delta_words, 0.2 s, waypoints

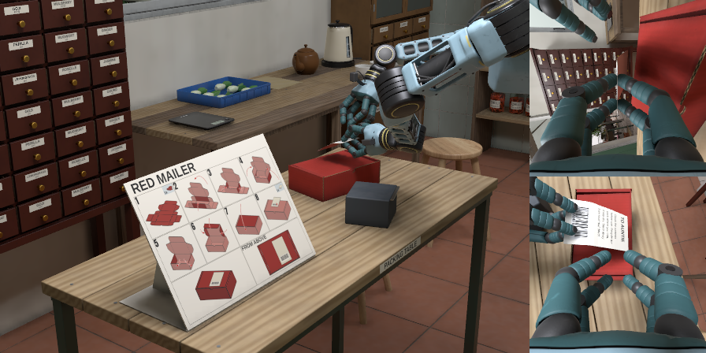R 243 579 2115, -47 79 -39, -64 0 77, 14, tips 18 -15 131, 19 15 131, -19 15 131, -19 -15 131. L 229 596 2004, -61 25 75, 16 97 -19, 0, tips 18 5 131, 19 -7 131, -19 -6 130, -19 6 130. Base. Camera 739, 0 33 94, 100 1 0

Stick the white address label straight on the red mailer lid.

R left 40 down 13 near 19 tipaway 16 cw 1 tipright 13 open 1t500500500i500501500m500501500r500499500 L left 1 down 14 tipaway 0 open 1t501491496i499514494m499511495r499491496 B500500500
